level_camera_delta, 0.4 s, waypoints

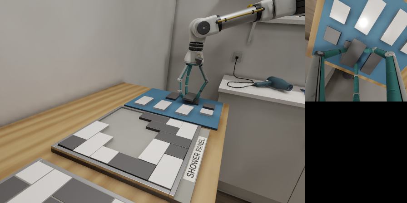R 191 261 810, 1 100 -1, -89 1 46, 61, tips 0 -39 200, 31 18 199, -31 19 199. Base. Camera 303, 3 36 93, 100 -8 0

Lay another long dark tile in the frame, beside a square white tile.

R442486399496543495485t500507499i499494500m501495500 B500500500
